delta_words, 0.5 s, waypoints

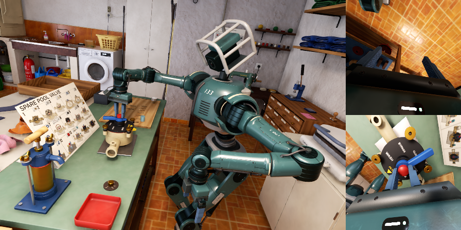R -221 442 991, 0 100 0, -94 0 33, 27. L 140 584 572, 0 100 0, 27 0 -96, 110. Base. Camera 1437, 5 38 92, 99 -12 0

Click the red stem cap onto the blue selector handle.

R right 1 up 3 tipaway 0 open 10 L right 0 B500500500
